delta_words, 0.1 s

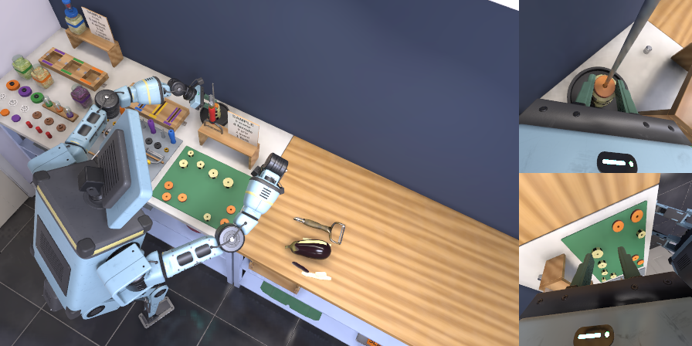R 51 1430 735, -36 93 4, -53 -17 -83, 44. L -138 1517 1218, 78 62 5, 7 0 -100, 36. Base. Camera 1612, 5 87 49, 100 -5 0

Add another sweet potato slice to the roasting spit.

R right 1 down 1 away 2 tipaway 0 L down 10 tipleft 1 close 5
